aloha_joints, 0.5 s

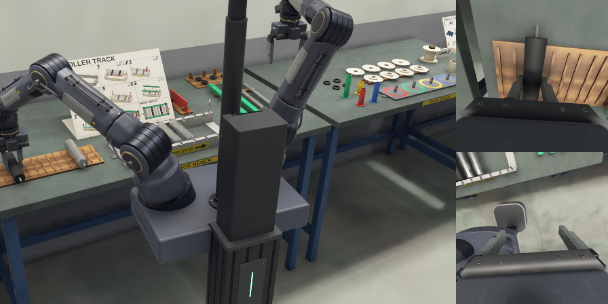R joints 14 -13 4 94 -19 95 -12, 294 -361 402, 0 0 -100, 0 -100 0, 110. L joints 29 53 -10 61 -11 56 -22, 523 521 31, 0 0 -100, 12 -99 0, 35. Torso joints 581. Base. Camera -1126 573 981, 77 -40 -49, -43 -90 6
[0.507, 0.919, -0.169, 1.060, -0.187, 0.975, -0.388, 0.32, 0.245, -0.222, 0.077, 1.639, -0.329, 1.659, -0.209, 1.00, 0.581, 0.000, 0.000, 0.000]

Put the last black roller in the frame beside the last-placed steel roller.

[0.419, 0.802, -0.179, 1.154, -0.202, 1.021, -0.337, 0.24, 0.245, -0.223, 0.077, 1.639, -0.329, 1.659, -0.210, 1.00, 0.581, 0.000, 0.000, 0.000]
